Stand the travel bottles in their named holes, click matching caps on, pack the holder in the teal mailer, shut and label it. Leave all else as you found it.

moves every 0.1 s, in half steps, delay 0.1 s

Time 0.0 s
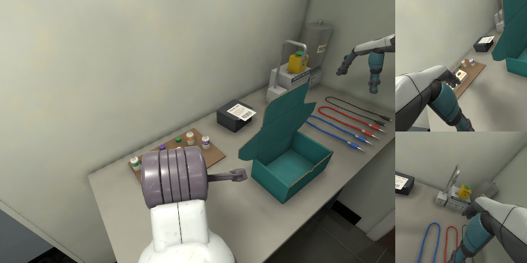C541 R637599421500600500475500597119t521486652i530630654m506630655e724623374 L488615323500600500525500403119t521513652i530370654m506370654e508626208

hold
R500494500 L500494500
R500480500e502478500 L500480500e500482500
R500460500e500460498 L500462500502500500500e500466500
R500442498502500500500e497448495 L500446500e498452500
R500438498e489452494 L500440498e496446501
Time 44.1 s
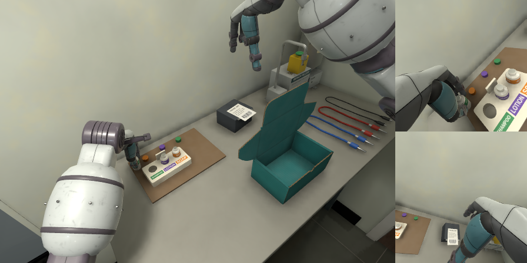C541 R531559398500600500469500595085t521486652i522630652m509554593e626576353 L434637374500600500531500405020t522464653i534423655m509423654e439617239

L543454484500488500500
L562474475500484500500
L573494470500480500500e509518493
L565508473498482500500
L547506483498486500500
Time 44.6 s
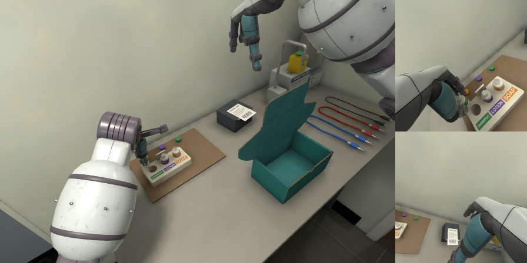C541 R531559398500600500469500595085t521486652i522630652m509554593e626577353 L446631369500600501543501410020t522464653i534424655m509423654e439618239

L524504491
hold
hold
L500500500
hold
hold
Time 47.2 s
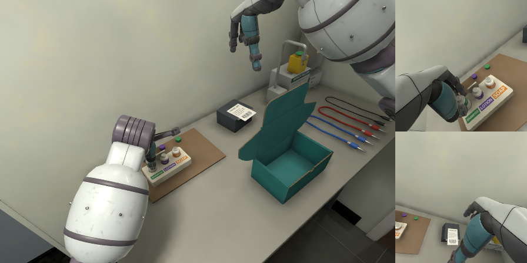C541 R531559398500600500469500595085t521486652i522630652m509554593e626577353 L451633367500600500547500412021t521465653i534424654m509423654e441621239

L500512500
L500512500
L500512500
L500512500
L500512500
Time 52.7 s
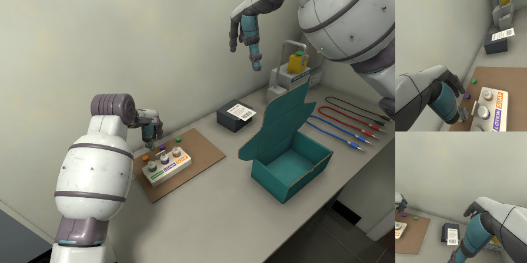C541 R531559398500600500469500595085t521486652i522630652m509554593e626577353 L453627386500600499486499401038t521471653i533413655m509413655e441611254

L504500539502540500500
L504502539500538500500
L503508537500534500500
L502522531500530500500
L501544520500522500500
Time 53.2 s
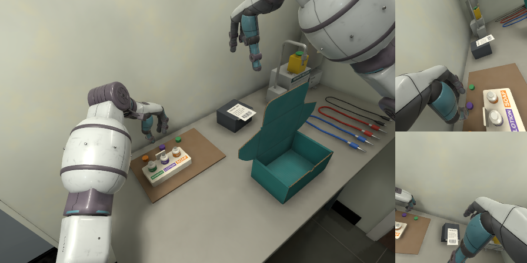C541 R531559398500600500469500595085t521486652i522630652m509554593e626577353 L454628395500600500455500411038t521471653i533413655m509413655e445606265

L500558512500512500500
L499558506
L500544502
L500522500
hold
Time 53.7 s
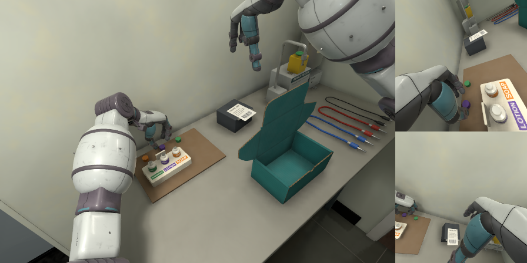C541 R531559398500600500469500595085t521486652i522630652m509554593e626577353 L455640398500600500448500415038t521471653i533413655m509413655e449608269

hold
L500500500500502500500
hold
L500500500
hold
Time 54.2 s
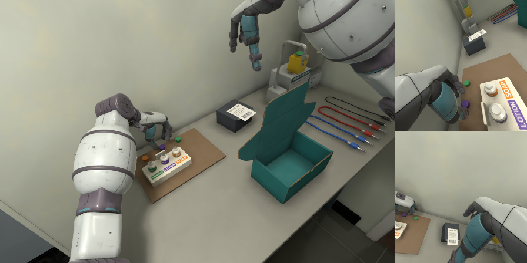C541 R531559398500600500469500595085t521486652i522630652m509554593e626577353 L455640398500600500447500415038t521471653i533413655m509413655e449608269

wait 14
L500510500
L498520498
L498526498
L498520500
L498510500
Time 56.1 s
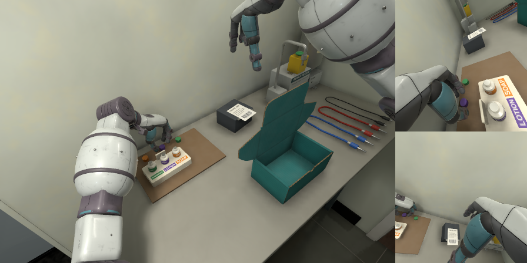C541 R531559398500600500469500595085t521486652i522630652m509554593e626577353 L454643397500600500447500415038t521471653i533413655m509413655e449609268

hold
hold
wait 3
L500502500
L500508500
L500512500
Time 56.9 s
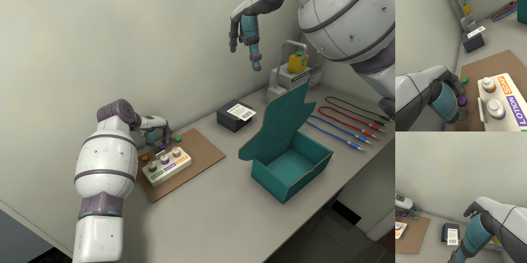C541 R531559398500600500469500595085t521486652i522630652m509554593e626577353 L454644397500600500447500415038t521471653i533413655m509413655e450609268

L500514500e498500498
L500512500e496498497
L500512500
L500500500
hold
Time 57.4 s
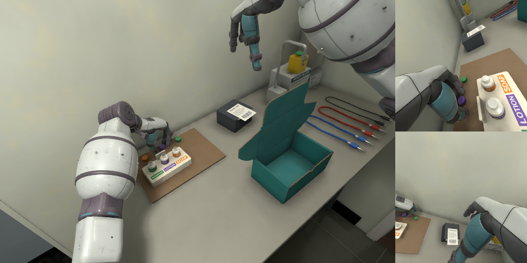C541 R531559397500600500469500595085t521486652i522630652m509554593e626577353 L454646397500600500447500415038t521471653i533413655m509413655e449609267

hold
hold
hold
hold
hold
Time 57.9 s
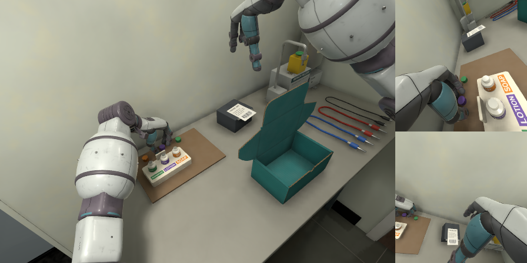C541 R531559398500600500469500595085t521486652i522630652m509554593e626577353 L454646397500600500447500415038t521471653i533413655m509413655e449609267

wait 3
Lt500498500i500502500m500502500
L500500500500498502500t500495500i500506500m500506500
Lt500492500i500509500m500509500
Lt500490500i500506500m500506500
Lt500496500i500506500m500506500
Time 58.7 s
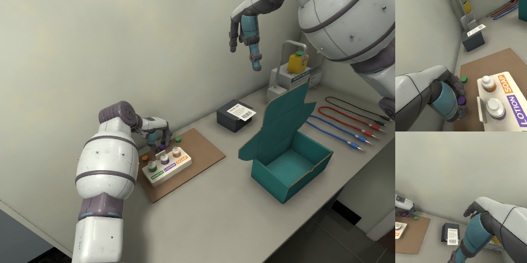C541 R531559398500600500469500595085t521486652i522630652m509554593e626577353 L454646397499600500448500415024t521465653i533420655m509420655e449609267

Lt500497500i500505500m500505500
Li500503499m500502499
Lt501491498i500504498m500503498
Lt501485496i499506498m499505497
Lt501485495i499506498m499506497
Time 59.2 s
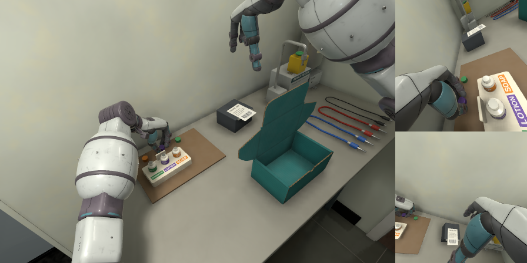C541 R531559398500600500469500595085t521486652i522630652m509554593e626577353 L454646397499600500448499415015t522460653i534425654m509424654e449609267

L500496500t501488497m500506498
L500474500m500506498
L500448498
L503422490502504500500
L507416479500510498500
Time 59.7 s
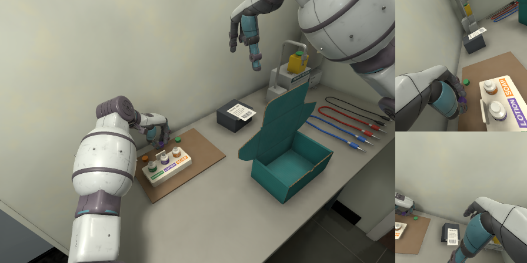C541 R531559398500600500469500595085t521486652i522630652m509554593e626577353 L454640397499600500448500415014t522459653i534425654m509425654e448608267

L515434456500520498500t500490497
L520462434498530500500t500488496
L524488419498536500500t501487496m500507498
L524496417498536498500t501485495i499507498m500507497
L522502431498530498500t501485495i499508498m500508497
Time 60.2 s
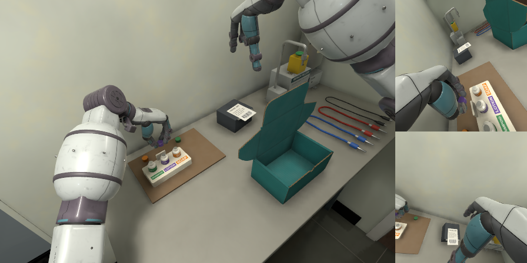C541 R531559398500600500469500595085t521486652i522630652m509554593e626577353 L458628383499600501431500428014t522459653i534425654m509424654e443606261

L515502450498522498500
L510500475498512498500
hold
Lt501491498i499505499m499505498
hold
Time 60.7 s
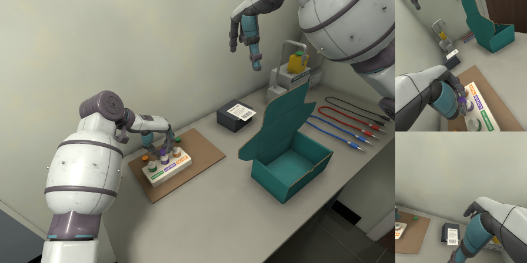C541 R531559398500600500469500595085t521486652i522630652m509554593e626577353 L461628374500600501422500438014t522459653i534425654m509425654e440608255

hold
Lt500491497i499504498m500504498
Lt500492498
Lm500504499
Lt501490498
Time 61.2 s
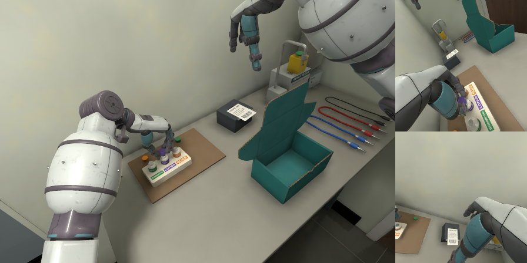C541 R531559398500600500469500595085t521486652i522630652m509554593e626577353 L461628374500600500422500438015t521460653i534425654m509424654e440608255

Lt501489497i499505499m500505498
hold
Lt501490497
Lt501491497
hold
